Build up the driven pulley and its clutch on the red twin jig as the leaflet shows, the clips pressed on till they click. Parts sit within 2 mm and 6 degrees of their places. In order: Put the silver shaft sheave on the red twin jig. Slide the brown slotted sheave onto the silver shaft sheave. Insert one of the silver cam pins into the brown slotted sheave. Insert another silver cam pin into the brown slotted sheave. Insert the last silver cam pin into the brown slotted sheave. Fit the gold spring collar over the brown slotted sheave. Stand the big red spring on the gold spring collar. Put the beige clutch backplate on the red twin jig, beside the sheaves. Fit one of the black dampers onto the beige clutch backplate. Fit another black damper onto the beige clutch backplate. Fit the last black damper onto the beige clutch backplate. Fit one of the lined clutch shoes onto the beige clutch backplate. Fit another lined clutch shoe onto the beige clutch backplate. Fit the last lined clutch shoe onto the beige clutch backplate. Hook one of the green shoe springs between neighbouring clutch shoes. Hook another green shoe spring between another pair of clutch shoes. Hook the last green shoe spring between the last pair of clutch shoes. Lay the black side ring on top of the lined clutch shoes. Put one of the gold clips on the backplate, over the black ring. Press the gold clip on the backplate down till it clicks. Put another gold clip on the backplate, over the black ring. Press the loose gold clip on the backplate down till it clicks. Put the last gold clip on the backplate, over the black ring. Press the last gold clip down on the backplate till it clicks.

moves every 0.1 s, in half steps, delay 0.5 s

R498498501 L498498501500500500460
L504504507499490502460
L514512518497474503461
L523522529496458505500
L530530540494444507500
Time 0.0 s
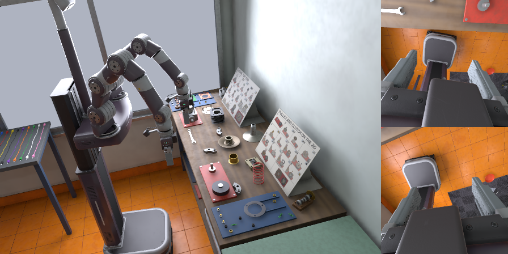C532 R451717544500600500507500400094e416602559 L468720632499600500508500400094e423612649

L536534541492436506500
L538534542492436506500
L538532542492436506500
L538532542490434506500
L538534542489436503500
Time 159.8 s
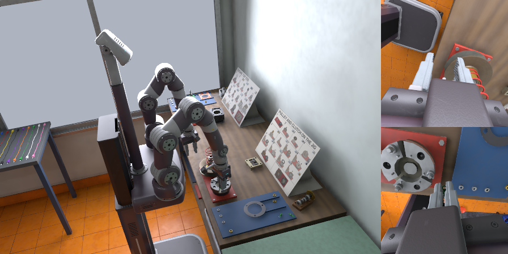C532 R508768548500600498557498418008e482648532 L470764612500600500593500537040e453639608

R496532505
R498510499
R496500499
hold
hold
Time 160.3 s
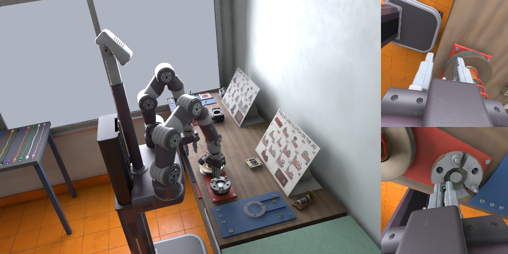C532 R503773567499600499574500433008e482654545 L470764612500600499593500537040e453639608

R498502499500496500500
R498506499500492500500
R498510499500494500500
R498512499
R497512497
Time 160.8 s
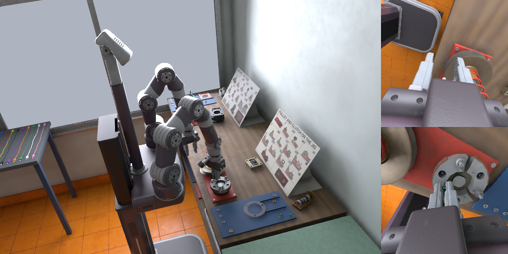C532 R503775567500600500574500433008e482655545 L470764612500600499593500537040e453639608

R499508498
R499504498500502500500
hold
hold
R500498500
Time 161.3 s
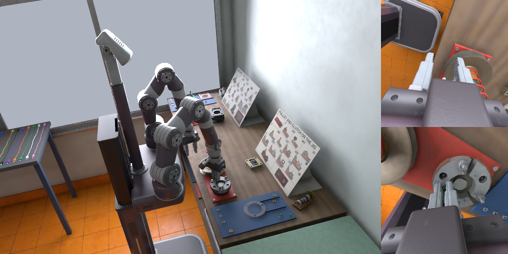C532 R502778567500600500577500436008e483657547 L470764612500600499593500537040e453639608

R500498500500500500510
R500498500500500500508
R501494498
R508468492
R520446481500500500503
R547458459
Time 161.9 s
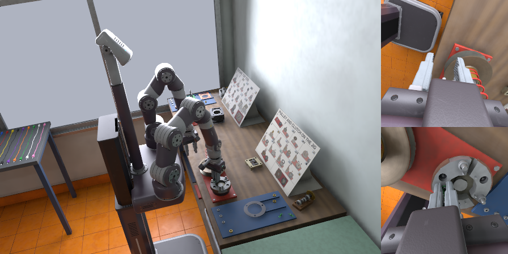C532 R502778567499600500576500435012e484658547 L470764612500600499593500537040e453639608

R572484441
R586504431500502500500
R588512429
R588512429499502498500
R586512429
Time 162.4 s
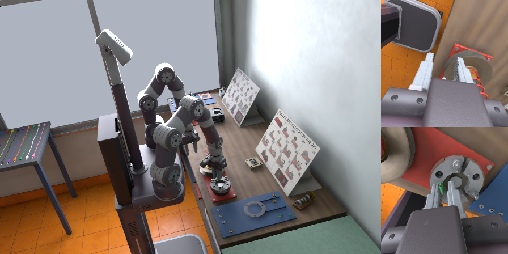C532 R506771564500600500576500435019e483652541 L470764612500600499593500537040e453639608

R587512427499502498500
R587514427
R586514429
R586514429499502498500
R587514427
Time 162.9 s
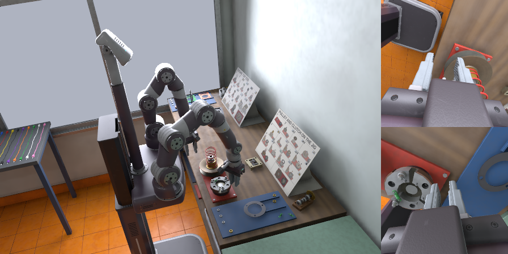C532 R529773547499600501575501434019e497657530 L470764612500600499593500537040e452639608

R586512429
R586512431497502497500
R581512433
R560510448499502498500
R538506467
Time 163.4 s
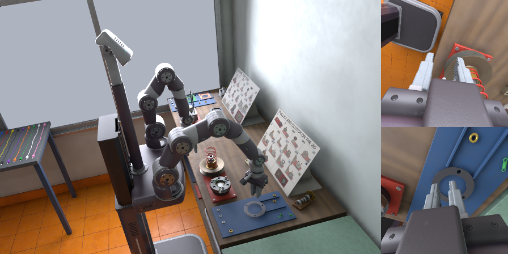C532 R553777528499600501575501433019e511668519 L470764612500600499593500537040e452639608

R519502485
hold
hold
R498498499
R498502499
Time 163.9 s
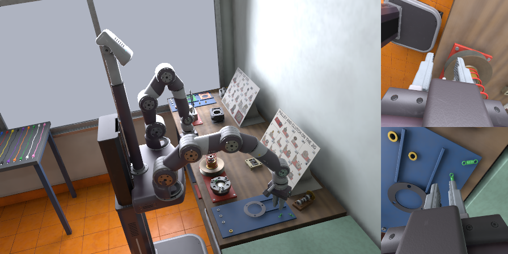C532 R573780512499600500574501432019e520680511 L470764611500600500593500537040e452639608

R498522501500496500500
R495544503500494500500
R495548503
R498536501
R496520499
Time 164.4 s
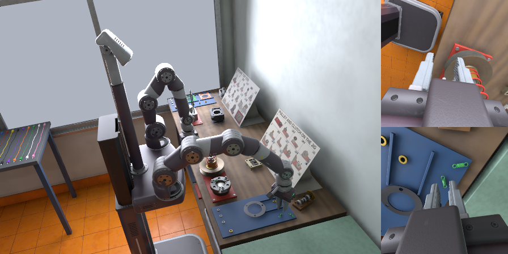C532 R575780511500600500574500432019e520680511 L470764611500600500593500537040e452639608

R496506499501498498481
hold
R498496501500500500500
hold
R498494499
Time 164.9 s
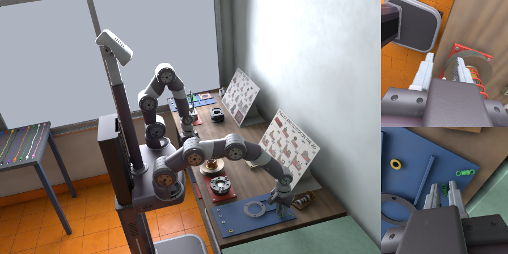C532 R574790512500600500575500434019e522687511 L470764611500600500593500537040e452639608

R498470499
R495442503500496500500
R477426514500482500500 L498498501
R455426529500464500500
R437448539499448502500
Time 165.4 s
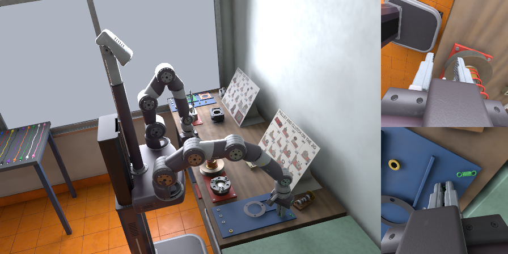C532 R574790512500600500576500435008e522687511 L470764611500600500593500537040e452639608

R427472544499438502500
R424484547499436502500
R424486547501436502500
R423486547501434502500
R423486547499434502500
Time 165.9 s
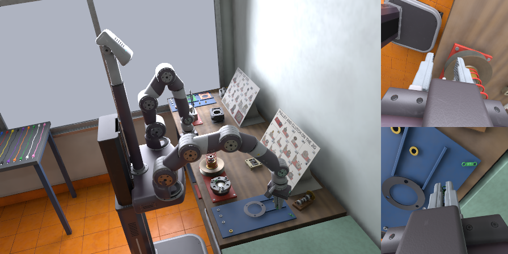C532 R568775515502600500587499450008e514670514 L470764612500600500593500538040e452639608

R423486547499434502500
R423486547501434502500
R423486547501436502500
R423486547501436502500
R424486547502434501500
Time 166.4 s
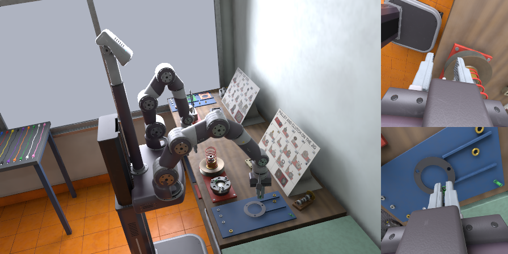C532 R548771528501600500600499508008e503659521 L470764612500600500593500537040e453639608

R423486547502434501500
R423486547501434502500
R424490547501436502500
R427508544499438502500
R435528538501444502500
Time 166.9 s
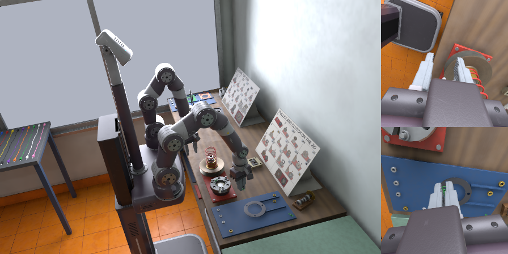C532 R527768540501600500578500563008e491652527 L470764612500600499593500537040e453639608

R458542526501464502500
R481544509502486501500
R496528501
hold
hold
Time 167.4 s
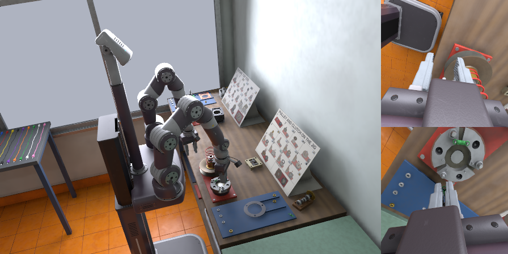C532 R506769553500600500525500597008e481649535 L470764612500600500593500537040e453639608

hold
R498504499
R500508500
R500512500
R499512498
